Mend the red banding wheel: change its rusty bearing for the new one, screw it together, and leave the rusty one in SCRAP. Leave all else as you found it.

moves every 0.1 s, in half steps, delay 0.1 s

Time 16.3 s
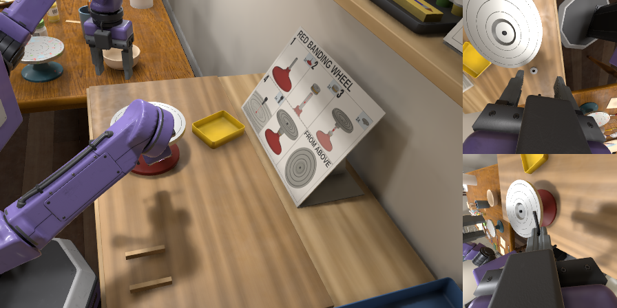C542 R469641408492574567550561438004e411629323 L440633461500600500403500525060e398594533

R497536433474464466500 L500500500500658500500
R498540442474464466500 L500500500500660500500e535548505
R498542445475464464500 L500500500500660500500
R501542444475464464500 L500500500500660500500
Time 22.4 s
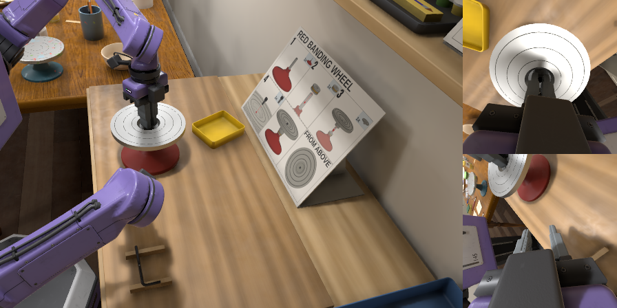C542 R461657392480567572579554471036e401641311 L461656444500600500443500418009e411589510

R501498547530524542500 L500502500500338500500
R501496547530524542500 L500502500500338500500e460450447
R501496547530524542500 L500502500500338500500
R502498545530524542500 L500502500500338500500
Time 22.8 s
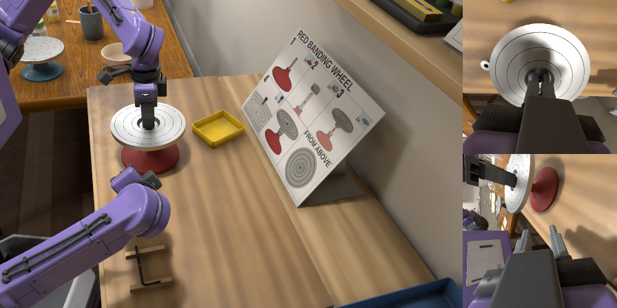C542 R461657399477550583561574472036e402645312 L461655444500600500523500403009e405581503

R502498545530522542500 L500500500500340500500e458462435
R503496544529524544500 L500500500500340500500
R505496545529524544500 L498500499500338500500
R505496545529524544500 L498500499500338500500e458474425
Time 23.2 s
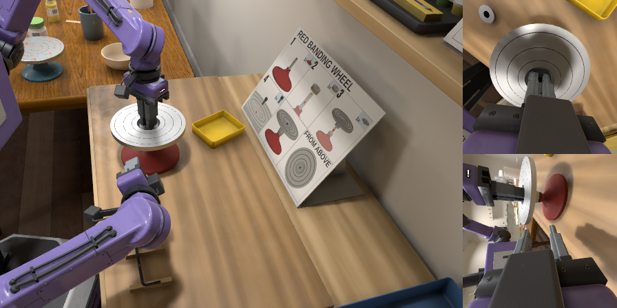C542 R461657406478532592540589479036e401649313 L461655444500600500588500452009e399575494

R505496545530524542500 L500500500500346500500
R504498542530524542500 L500500500500384500500
R504498542528522541500 L500500500500430500510
R505498535525520536500 L500500500501470498505
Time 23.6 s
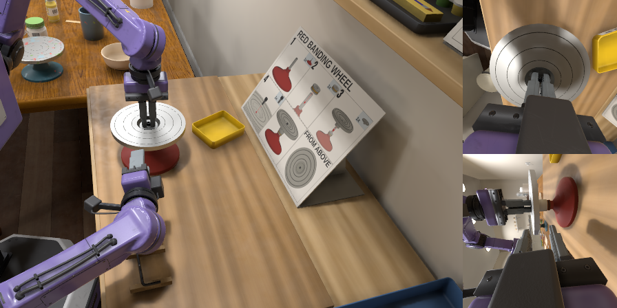C542 R462656413485513598517598490036e400654313 L461655444500600499597501524009e393571483

R505498529520516529500 L500500500501498498500
R503498518513512519500 L500502500500544500492
R501500511 L500502500500592500500e523510547
L500502500500632500495
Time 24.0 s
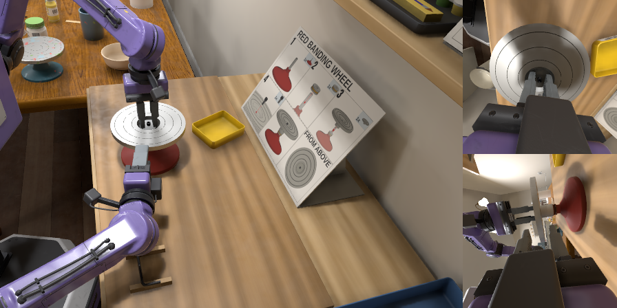C542 R462656417492501600502600499036e398658313 L461655444500600500597500523019e392571481

L500500500500652500500e541524577
L500500500500658500500
L500498500500660500500
L502500501500660500500e543538571
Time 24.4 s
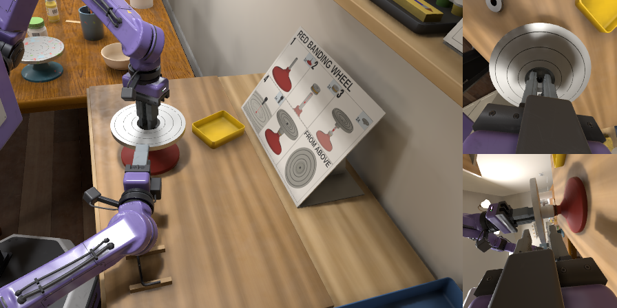C542 R462656418493500600501600500036e398658313 L461656444500600500586500450014e398574491

L502500501500662500500
L502500501500662500500e545548565
R500500500 L502500501498662499500
L500500500498662499500
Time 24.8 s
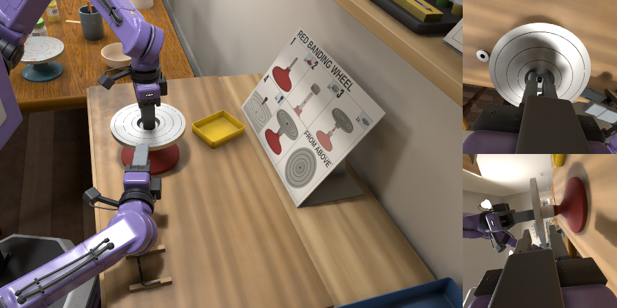C542 R462656418493500600501600500036e398658313 L461656444500600500530500405014e404579501

L500500500500660500500e538556549
L500500500500660500500
L500500500500660500500
L502500501500662500500e536558535
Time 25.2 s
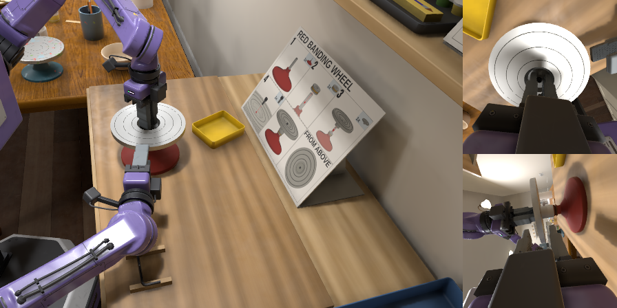C542 R462656418493500600501600500036e398658313 L461656444500600500441500419014e410587509

Re500506503 L502500501500662500500
L500500500500662500500
L500500500500662500500
L500500500500662500500e528558520
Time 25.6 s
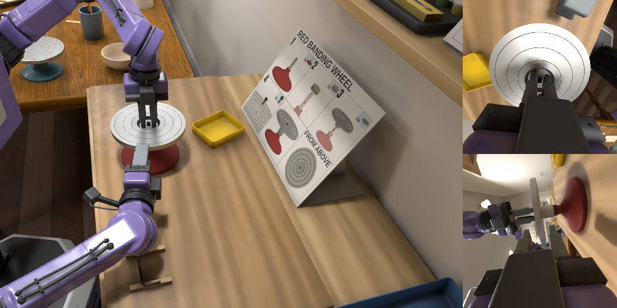C542 R462656418493500600501600500036e398659313 L461656444500600500401499490014e415596514

L500500500498662499500
L500502500498662499500
L502502501498662499500e524560512
L500502500501662498500
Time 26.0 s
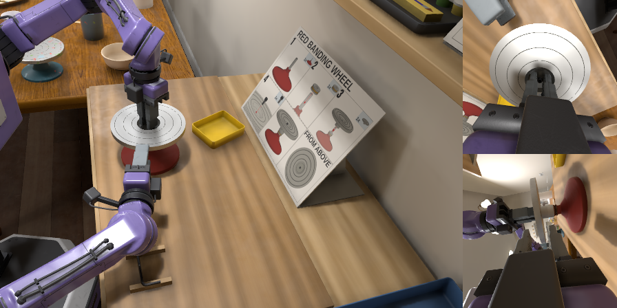C542 R462656418493500600501600500036e398659313 L461656444500600499426500567014e419604516

L500500500501662498500e523564506
L500500500500660500500
L500500500500654500500
L502500501500614500500
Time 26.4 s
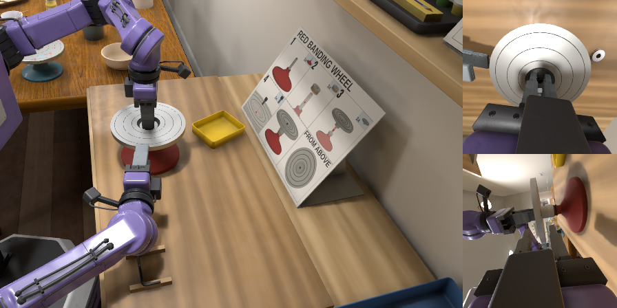C542 R462656418493500600501600500036e398659313 L461656444500600500500500600014e423613517

L502500501500570500500
hold
hold
hold
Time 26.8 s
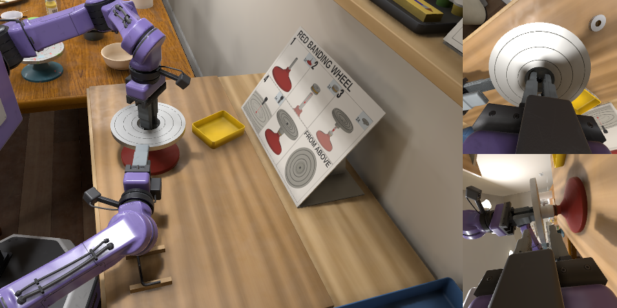C542 R462656418493500600501600500036e398659313 L462656444500600500539500592014e424618517

hold
L498500499500546500500e506524499
L498500499500592500500
L498502499500634500500
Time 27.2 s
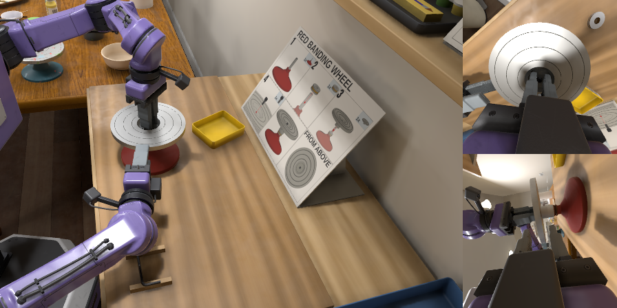C542 R462656418493500600501600500036e398659313 L461656444500600500547500588014e424618517

L500502500500652500500e515560491
L500500500498658499500
L500500500498654499500
L500500500500616500500
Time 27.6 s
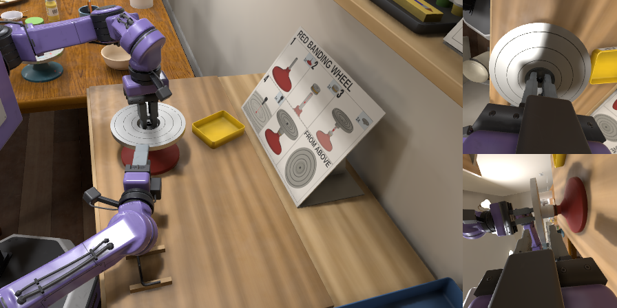C542 R462656418493500600501600500036e398659313 L461656444500600500595500531014e426626516

L500502500500570500500
hold
hold
L500500500
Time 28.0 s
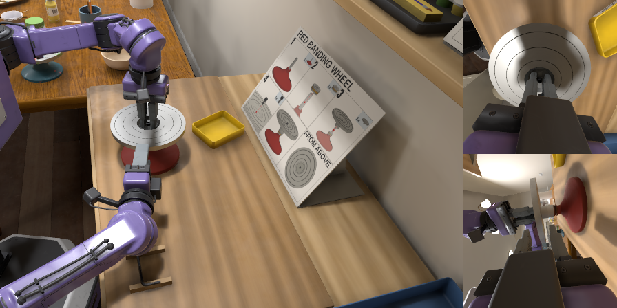C542 R462656418493500600501600500036e398659313 L461656444500600499600500492014e427631514

hold
L500500500500500500486
hold
hold
hold
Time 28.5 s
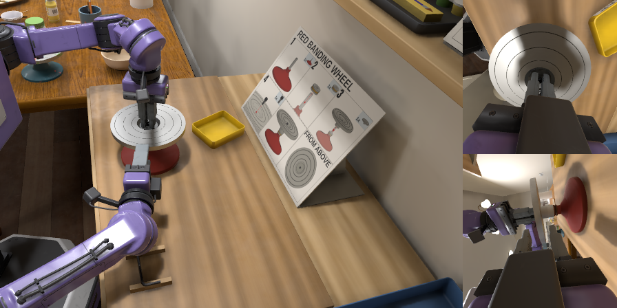C542 R462656418493500600501600500036e398659313 L461656444500600500600500491009e427631514

L500500500500492500500
L500500500500454500500e499490502
L500500500500408500500
L500500500500370500500
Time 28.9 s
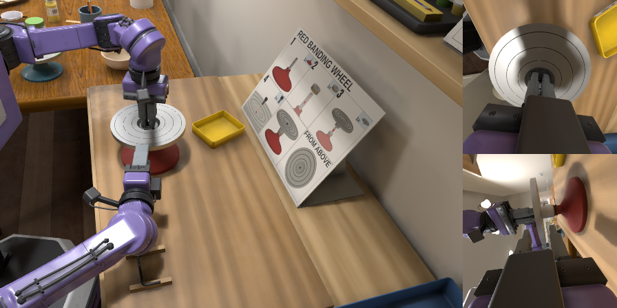C542 R462656418493500600501600500036e398659313 L461656444500600499600500495008e427631515

L500500500500348500500e487444513
L500500500502342501500
L500500500502338501500e484438507
L500500500500338500500
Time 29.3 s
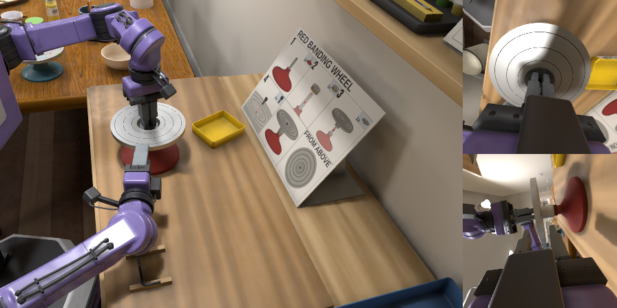C542 R462656418493500600501600500036e398659314 L461656444500600499579500561008e426624516

L500500500500338500500e482446506
L500500500500338500500
L500500500499338502500
L500500500500338500500e480442496
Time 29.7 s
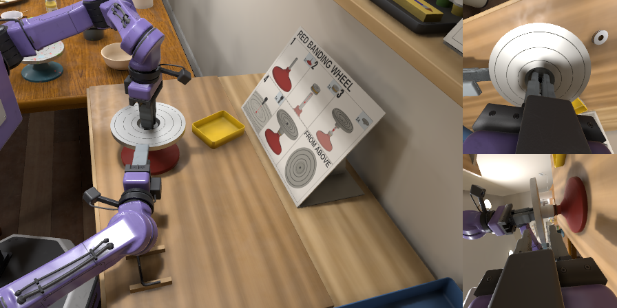C542 R462656418493500600501600500036e398659314 L461656444500600500518500598008e423615517

L500500500500338500500
L500500500502338501500e478444490
L500500500499338502500
L500500500499338502500e474446487
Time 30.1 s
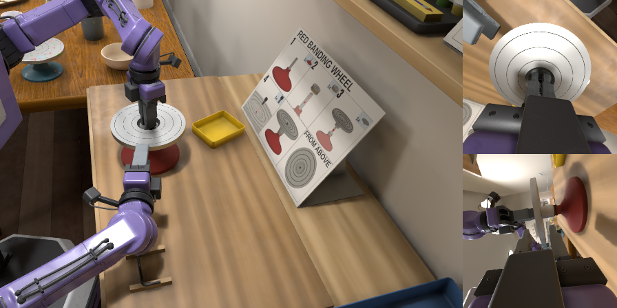C542 R462656418493500600501600500036e398659314 L461656444500600500431500573008e420606517

L500500500500338500500
L500500500500338500500e474444479
L500500500500338500500
L500500500500338500500e470446473
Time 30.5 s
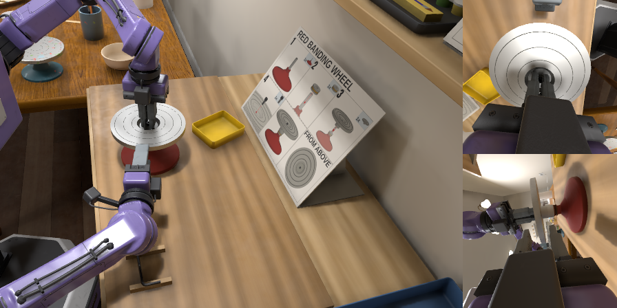C542 R462656418493500600501600500036e398659314 L461656444500600500400500497008e416597514

L500500500500338500500
L500498500500338500500e468446464
L500498500500338500500
L500498500500338500500
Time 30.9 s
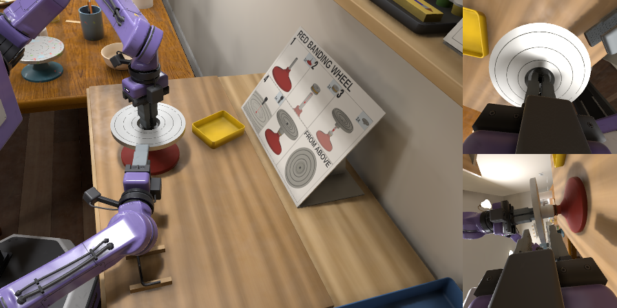C542 R462656418493500600501600500036e398659314 L461656444500600500435500424008e411589510

L500498500500338500500e462448451
L500498500500338500500
L500498500500338500500
L500498500500338500500e459458439
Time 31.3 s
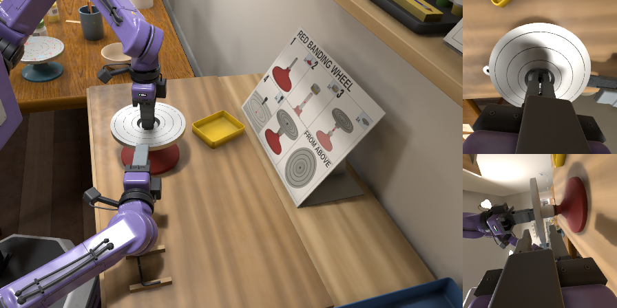C542 R462656418493500600501600500036e398659314 L461656444500600500513500401008e405581503

L500498500500338500500
L500498500500338500500
L500498500500338500500e458470428
L500498500500338500500
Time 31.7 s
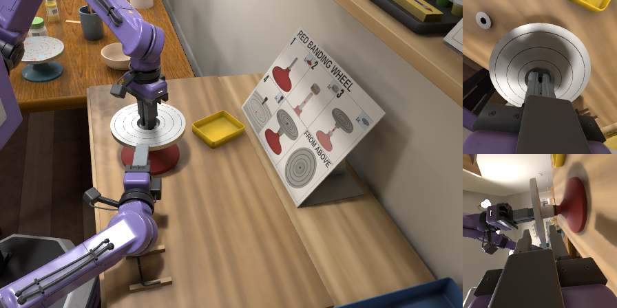C542 R462656418493500600501600500036e398659314 L461656444500600500582500443008e399575494

L500498500500346500510
L500498500501386498505
L500500500501438498500
L502500501501516498500e507502511
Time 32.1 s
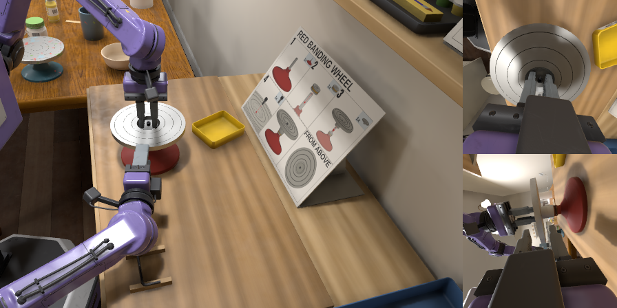C542 R462656418493500600501600500036e398659314 L461655444500600499598500519016e393571483

L502500501500582500500
L500500503500628500500
L500500503500650500500e540522574
L500500500500658500500
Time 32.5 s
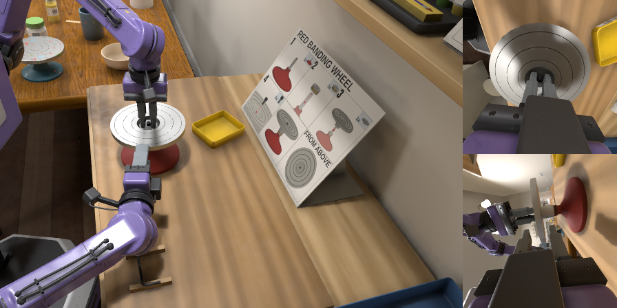C542 R462656418493500600501600500036e398659313 L461656444500600500600500498013e394572486

L500500500500660500500
L500500500500662500500e543540571
L502500501500662500500
L500500500500662500500
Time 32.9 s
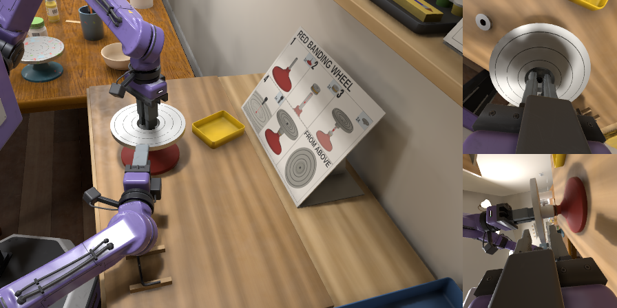C542 R462656418493500600501600500036e398659313 L461656444500600500567500426013e401576496

L502500501498662499500e542550560
L502500501498662499500
L500500500500662500500e542556552
L502500501500660500500
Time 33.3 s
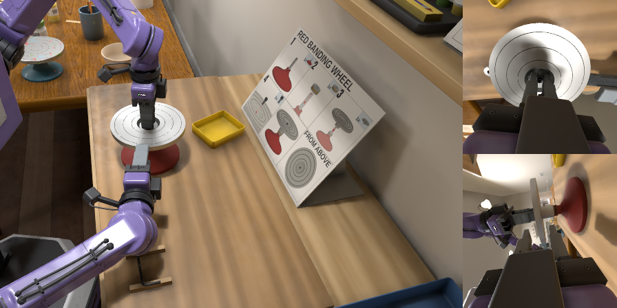C542 R462656417493500600501600500036e398659313 L461656444500600500489500401013e407583505

L500500500500660500500
L502500501500660500500e534560535
L500500500500662500500
L500500500500662500500
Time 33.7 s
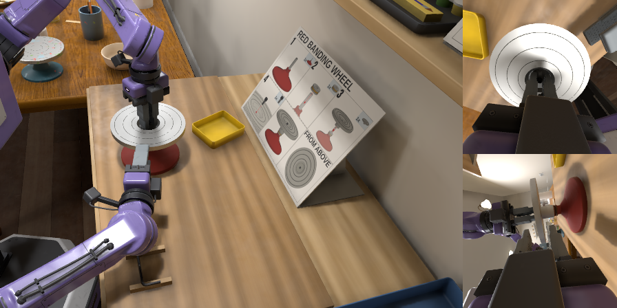C542 R462656418493500600501600500036e398659313 L461656444500600500419499441013e413591511

L500500500500662500500e530560524
L500500500498662499500
L500500500498662499500
L502500501498662499500e526560516
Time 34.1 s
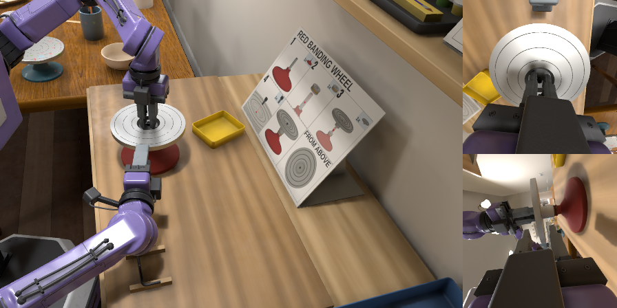C542 R462656418493500600501600500036e398659313 L461656444499600500402500521013e417600515

L502500501501662498500
L500500500501662498500e525562507
L500500500501662498500
L500500500500662500500
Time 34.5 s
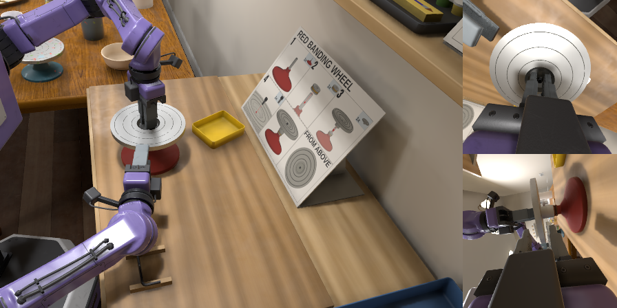C542 R462656418493500600501600500036e398659313 L461656444500600500450500587013e421609517

L500500500500660500500e520562501
L500500500500660500500
L500502500500662500500
L500502500500662500500e516560493
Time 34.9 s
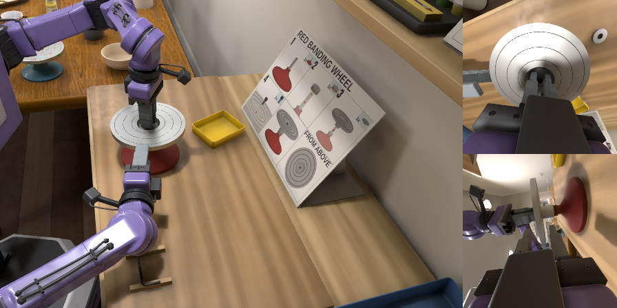C542 R462656418493500600501600500036e398659313 L461655444500600500531500595013e424617517

L500502500500662500500
L500500500500662500500e514564489
L500500500500654500500
L500500500500616500500
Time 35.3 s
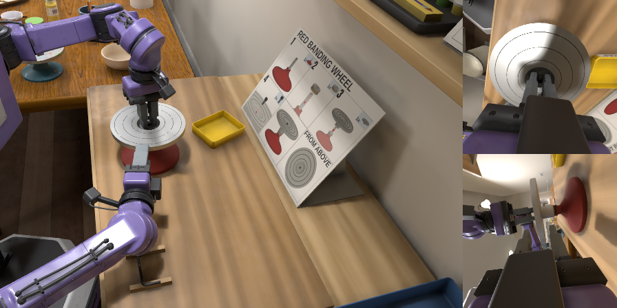C542 R462656418493500600501600500036e398659313 L461656444500600500591500541013e426626516

hold
L500500500500530500500
hold
hold
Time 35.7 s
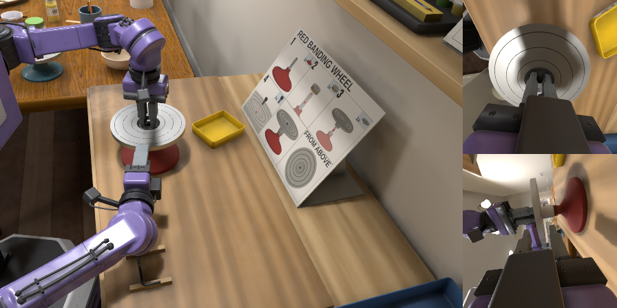C542 R462656418493500600501600500036e398659313 L461656444500600500600500493013e428631514

hold
L500500500500500500487
hold
hold
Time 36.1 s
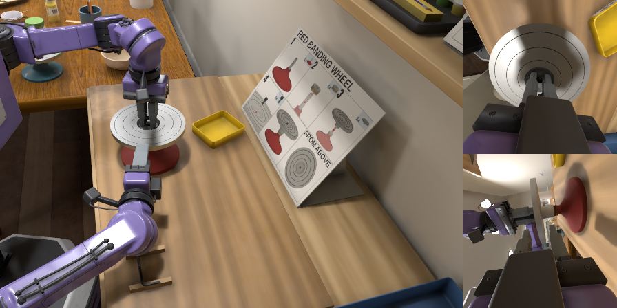C542 R462656418493500600501600500036e398659313 L461656444500600500600500491009e428631514

hold
L500500500500492500500
L500500500500454500500
L500500500500408500500e494466508
L500500500500368500500
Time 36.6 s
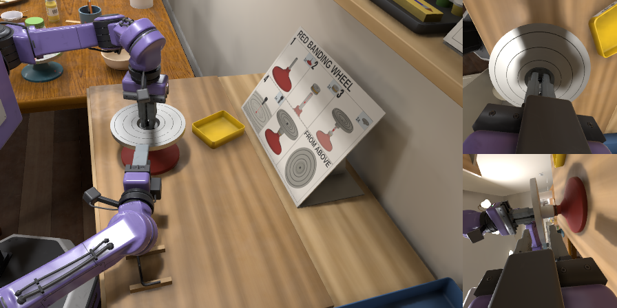C542 R462656418493500600501600500036e398659313 L461656444500600500600500495008e427631514

L499500502500348500500e487446513
L499500502500342500500
L499500502500340500500e484444510
L499500502500338500500
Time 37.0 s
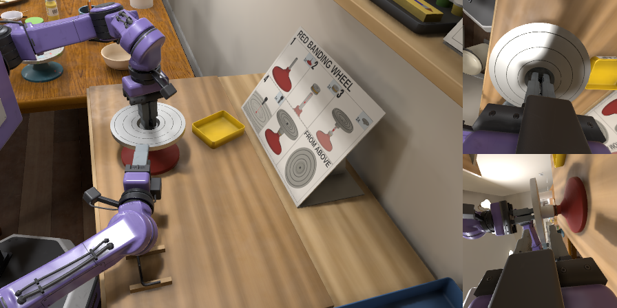C542 R462656418493500600501600500036e398659314 L461656444500600499579500561008e426624516

L499500502502338501500
L499500502500338503500e482442501
L500500500500338503500
L500500500500338500500e480446496
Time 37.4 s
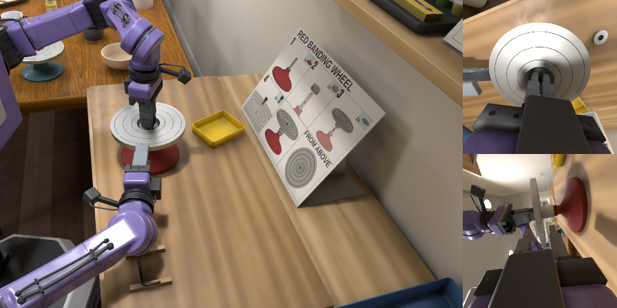C542 R462656418493500600501600500036e398659313 L461656444500600500508500600008e423614517

L500500500500338500500
L500500500500338500500e476442491
L500500500500338500500
L500500500500338500500e476444485
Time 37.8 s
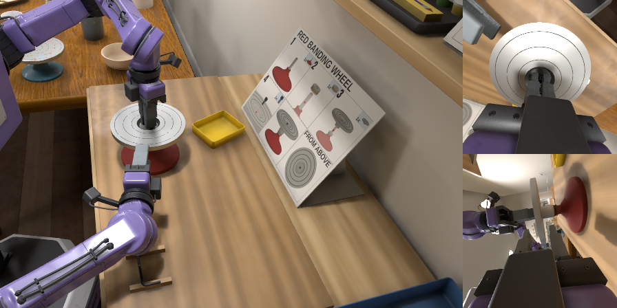C542 R462656418493500600501600500036e398659314 L461656444500600500431501573008e420606517

L500500500500338500500
L500500500499338502500e472446480
L500500500499338502500
L500500500499338502500e470446473
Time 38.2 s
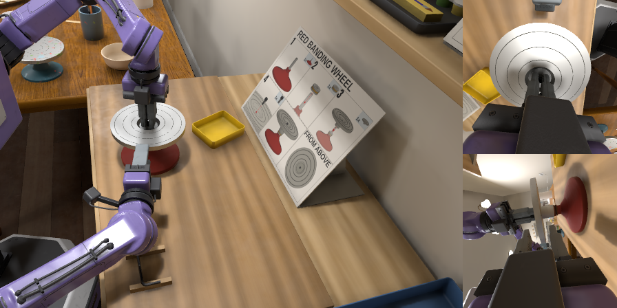C542 R462656418493500600501600500036e398659314 L461656444500600500400500498008e416597514

L500498500500338500500
L500498500500338500500e468446466
L500498500500338500500
L500498500500338500500
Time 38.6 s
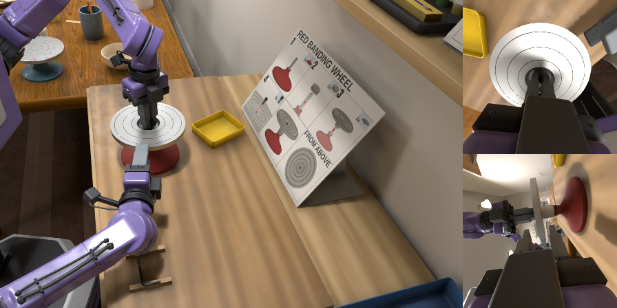C542 R462656418493500600501600500036e398659314 L461656444500600500435500424008e411589510

L500498500500338500500e462448451
L500498500500338500500
L500498500500338500500
L500498500500338500500e458458438
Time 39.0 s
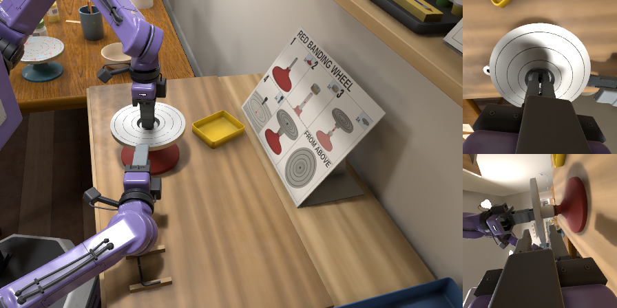C542 R462656418493500600501600500036e398659313 L461656444500600500513500401008e405581503

L500498500500338500500
L500498500500338500500
L500498500500338500500e458470428
L500498500500338500500
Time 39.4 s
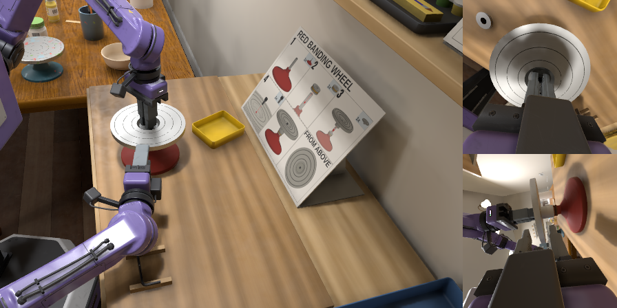C542 R462656418493500600501600500036e398659314 L461656444500600499582500443008e399575493

L500498500500346500510
L500498500500384500505
hold
hold
